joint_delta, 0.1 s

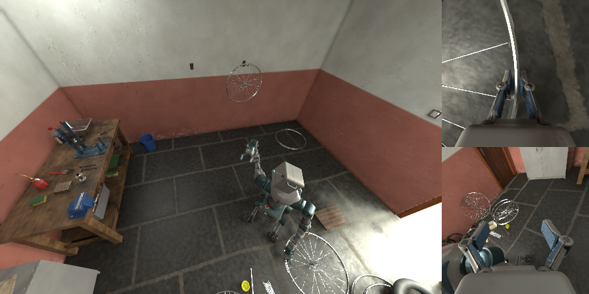R joints 138 146 -25 119 -33 89 18, 152 -434 1011, 93 14 -34, 0 -93 -37, 96. L joints 22 19 -16 53 -10 -23 -119, 356 393 45, 34 21 -92, 52 -86 -1, 13. Torso joints 18. Base. Camera 1049 -82 2141, -56 -41 -71, -62 79 3

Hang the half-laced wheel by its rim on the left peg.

R501500499497500501499500 L416589486692666452458487
